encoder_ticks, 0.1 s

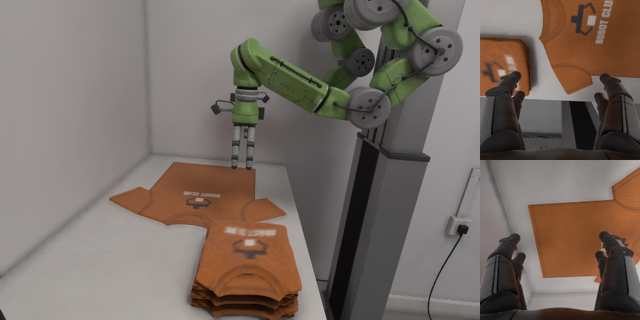R joints -11 -45 77 85 110 160 33, 363 -141 197, 0 0 -100, 3 100 0, 125, tips 18 -71 148, 18 70 148, -18 70 148, -18 -70 148. L joints -5 -53 81 87 116 153 -148, 347 175 197, 0 0 -100, 3 -100 0, 124, tips 18 71 148, 18 -70 148, -18 -70 148, -18 70 148. Torso joints 780. Base. Camera 325 919 435, 4 -95 -32, -100 -6 7
1919,1535,2920,3019,3297,3864,2421,125,18,-71,148,18,70,148,-18,70,148,-18,-70,148,1993,1440,2972,3037,3363,3789,365,124,18,71,148,18,-70,148,-18,-70,148,-18,70,148,780,0,0,2048

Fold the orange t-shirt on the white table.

1926,1537,2910,3018,3321,3837,2479,114,18,-64,150,18,59,151,-18,59,151,-18,-59,151,1994,1459,2946,3043,3365,3787,406,116,18,65,149,18,-61,150,-18,-61,150,-18,61,150,779,0,0,2048
